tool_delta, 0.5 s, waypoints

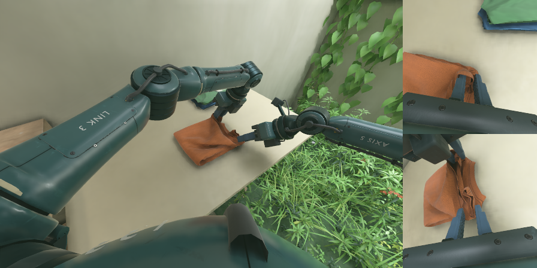R 148 390 368, -61 71 37, 78 43 46, 22. L 66 390 492, -37 91 19, 84 25 48, 17. Base. Head 12 45. Camera 433, 0 71 71, 100 0 0

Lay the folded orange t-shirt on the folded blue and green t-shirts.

R512495484492500494509 L508499480494503498512 B500500500 E499500
